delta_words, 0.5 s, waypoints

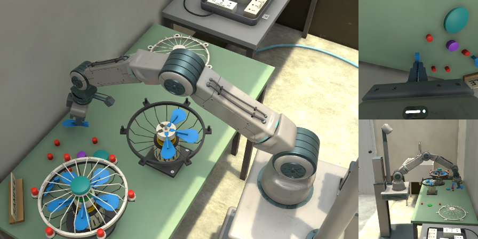R -339 1131 928, -26 96 3, -9 0 -100, 3. Base. Camera 1199, 0 77 64, 100 0 0

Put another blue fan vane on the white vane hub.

R right 153 up 114 near 42 cw 24 tipright 1 close 2 B500500500
